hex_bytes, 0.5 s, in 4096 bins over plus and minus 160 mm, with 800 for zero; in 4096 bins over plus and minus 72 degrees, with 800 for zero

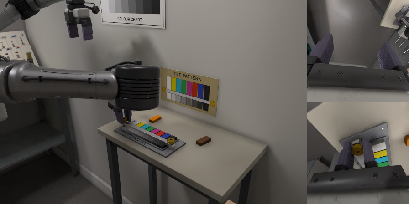R -123 421 833, 0 100 0, 83 0 56, 22. L -298 133 1016, 0 100 0, 73 0 -68, 94. Base. Camera 464, -1 39 92, 100 3 0

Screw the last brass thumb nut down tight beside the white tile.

8027FB7FD7FE7FF78499E800800800800800800000800800800
